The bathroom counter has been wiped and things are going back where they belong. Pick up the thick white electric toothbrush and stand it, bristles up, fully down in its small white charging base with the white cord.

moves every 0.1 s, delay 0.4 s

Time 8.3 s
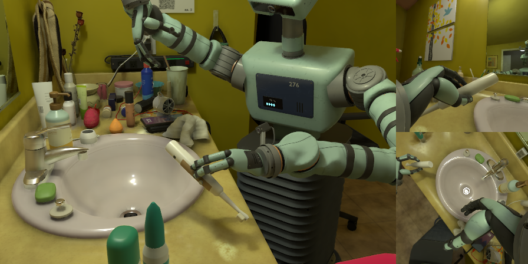C520 R483529476583555512448583477074t513496605i518582605m503582605e464518544 L502573408409537518537555575021t513476605i519442604m502443604e622583430

R513504492506509487500 L499486514493512512500
R512504494506508489500 L498485515492512513500
R511503496505506491500 L498485516492512513500
R508501498503504493500 L498483516493512512500
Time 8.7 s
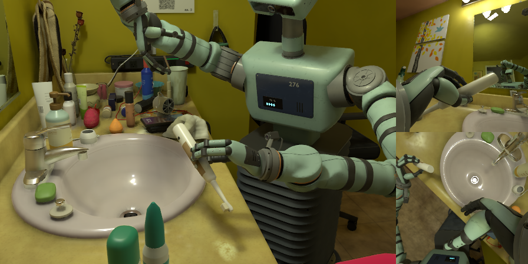C520 R488531470594535504465594494074t513496605i518582605m503582605e463524538 L501568413407522531537570561021t512476605i519442604m502443604e619589433

R505500500501503496500 L499483516493512512500
R503499501 L499483518493512512500
L498483519493512512500
R502499502500500500500 L498482518492512512500
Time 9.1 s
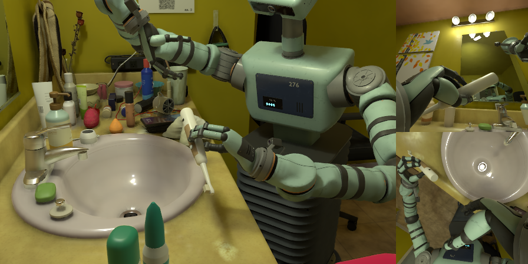C520 R493533467598520496480598504074t513496605i518582605m503582605e462530537 L500562420412510546532583545021t512476605i519442604m502443604e612591434

L499482519492512512500
R501499501 L499482521493512513500
L499481521493512513500
L500480521492512512500
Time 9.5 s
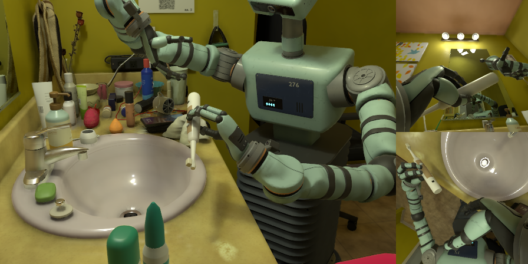C520 R493532467598518494483598505074t513496605i518582605m503582605e461531537 L500555427420500561523592530021t512476605i519442604m502443604e603589435

L501480522492512512500
L501480523493512512500
L502480524493511511500
L504481524494509509500
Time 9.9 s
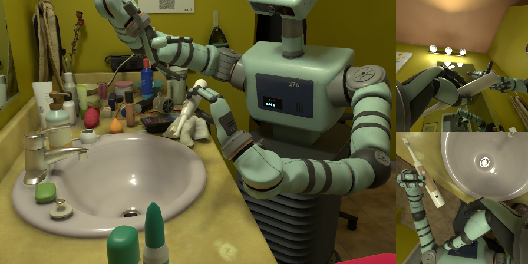C520 R493533466598517494483598505074t513496605i518582605m503582605e461531537 L499547436433494574509598516021t513476605i519442604m502443604e592584437

L506483523496508507500
L506487518497505505500
L506492512
L505495506
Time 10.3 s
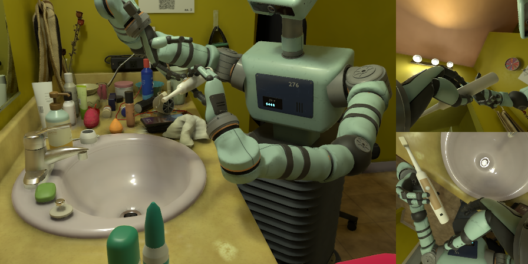C520 R493533467598517494483598505074t513496605i518582605m503582605e461531537 L500539446448493585494600505021t513476605i519442604m502443604e583578439

hold
hold
hold
hold
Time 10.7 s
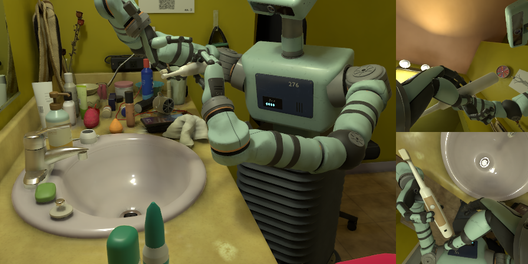C520 R493533467598517494483598505074t513496605i518582605m503582605e461531537 L502535453454493588488599502021t513476605i519442604m502443604e583578439

hold
R503498502
R504498502
R503498502
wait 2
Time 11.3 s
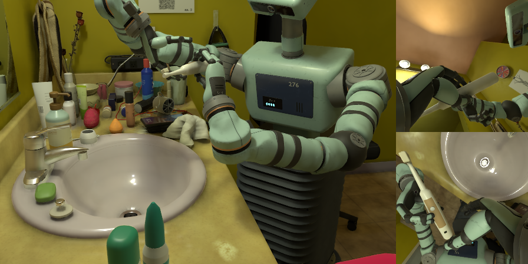C520 R493533467598517494483598505074t513496605i518582605m503582605e461531537 L502535453454493588488599502021t513476605i519442604m502443604e583578439

R504500498501499500500t500501500i500499500m500499500
R507501496501498499500t500507500i500493500m500493500
R515502493501496499500t500512500i500488500m500488500
R521502491501495499500t500511500i500489500m500488500
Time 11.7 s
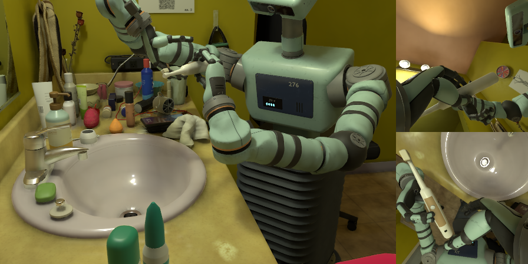C520 R494532467598517494483598505074t513496605i518582605m503582605e461531537 L502535453454493588488599502021t513476605i519442604m502443604e583578439

R522502492501497500500t500502500i500499500m500499500
R519502495t500508500i500495500m500497500
R513501498t500503500i500497500
R507500499t500505500 L501498502
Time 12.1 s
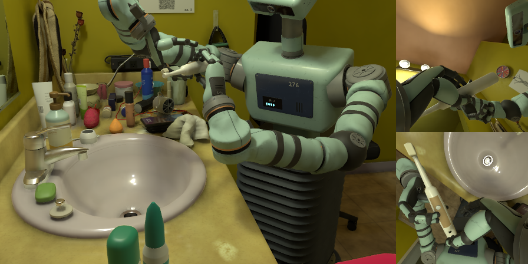C520 R499534464599516500484599506054t513506605i518572605m504572605e464531532 L502535453454493588488599502021t513476605i519442604m502443604e583578439

R504499500t500500499
Rm500499500
Rt500499500
hold
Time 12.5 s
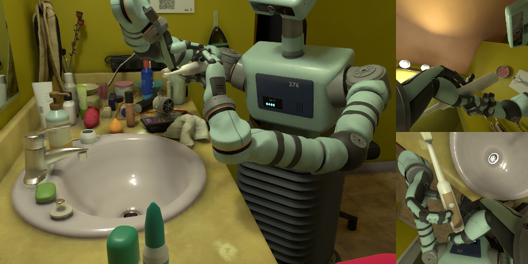C520 R505535462599516501484598507046t513510605i518569605m504570605e465532529 L502535453454493588488599502021t513476605i519442604m502443604e583578439

Rt501507501i500494500m500494500
Rt500510501i501496501m499495502
Rt501517499i502490499m500490498
Rt502517498i501490499m500490498
Rt502517497i500490498m500490497
Rt502516496i499490498m500491497
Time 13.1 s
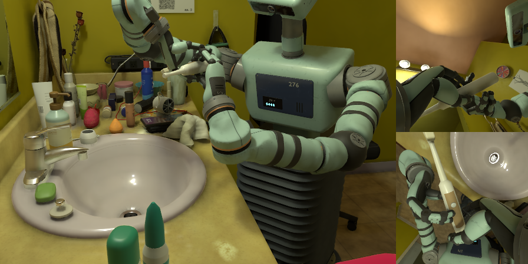C520 R505535462599516501484598507041t513513605i518566606m504566605e465532529 L502535453454493588488599502021t513476605i519442604m502443604e583578439

Rt501516496m500491496
Rt500516496
hold
Rt500517495m501492497
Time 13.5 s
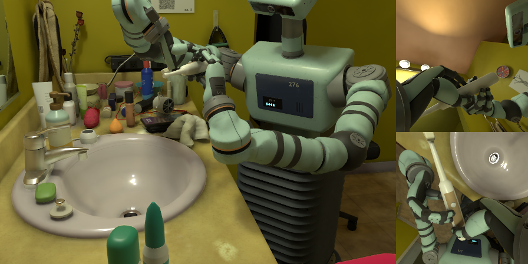C520 R505534462599516501484598507022t514524605i519559605m503559605e465532529 L502535453453493588488599502021t512476605i519442604m502443604e583578439

hold
hold
Lt500490498i500505499m500504499
L502498501t500501500i500501500m500501500
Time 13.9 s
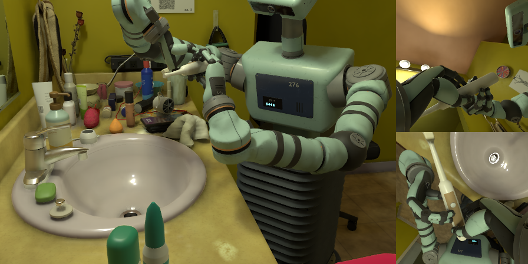C520 R505535462599516501484598507021t514524605i519558605m503558604e465532529 L502535453454493588488599502021t512476605i519442604m503443604e583578439

Li500499500m500499500
L502499501t500501500i500498500m500498500
Lt500501500i500497500m500497500
L502498500t500502499i500497500m500497500
L502498500t500511499i500491501m500491501
R501499502 L502498499t500514499i499486501m501486501
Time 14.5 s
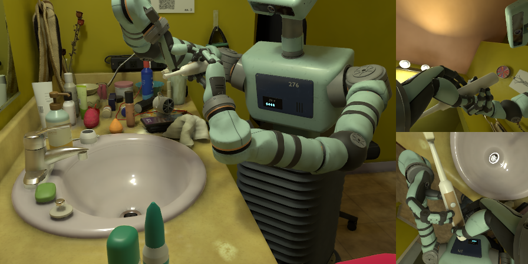C520 R505535462599516501484598507021t514525605i519558605m503558604e465532529 L502535453454493588488599502024t512479606i519442605m502442604e583578439

R496499506 L504499497t500517499i499482500m501482501
R489499510 L505499495t500518499i499481499m501481500
R477501516500501501500 L508499490t500513500i499488500m500487500
R467503520500503504500 L511499484i500495500m500495500
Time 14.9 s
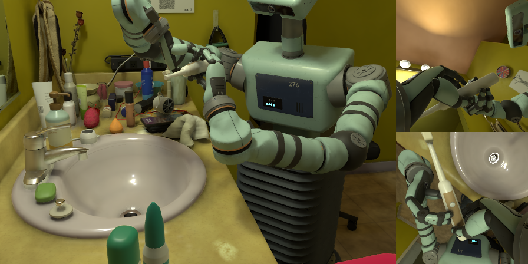C520 R505535462599516501484598507021t514525605i519558605m503558604e465532529 L502535452453493588488599502036t512484605i519435605m502436604e583577439

R467503519500507508500 L514500477i500502500
R472501517499510512500 L516500474
R476500515499511514500 L516500475m500501500
R478500514499511515500 L514500479
